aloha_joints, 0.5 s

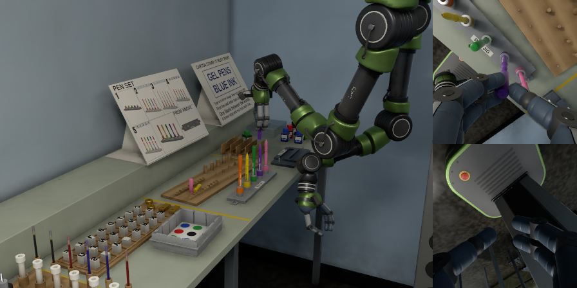R joints -41 -5 81 29 -63 161, 249 43 735, -50 -6 -87, -44 -84 32, 17, tips 0 -18 145, 12 16 147, -12 16 147. L joints -25 17 113 16 -93 160, 519 -12 1065, 1 1 -100, 63 -78 0, 4, tips 0 12 145, 12 -8 146, -12 -9 147. Torso joints 703. Base. Camera -111 1621 1545, 42 -86 -30, -90 -44 0
[-0.430, 0.294, 1.979, 0.281, -1.626, 2.787, 0.03, 0.000, 0.012, 0.145, 0.012, -0.008, 0.146, -0.012, -0.009, 0.147, -0.722, -0.083, 1.417, 0.505, -1.103, 2.815, 0.13, 0.000, -0.018, 0.145, 0.012, 0.016, 0.147, -0.012, 0.016, 0.147, 0.703, 0.000, 0.000, 0.000]

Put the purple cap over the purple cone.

[-0.435, 0.274, 1.969, 0.279, -1.592, 2.794, 0.00, 0.000, 0.010, 0.144, 0.012, -0.006, 0.146, -0.012, -0.007, 0.146, -0.723, -0.084, 1.418, 0.504, -1.103, 2.815, 0.13, 0.000, -0.018, 0.145, 0.012, 0.016, 0.147, -0.012, 0.016, 0.146, 0.703, 0.000, 0.000, 0.000]
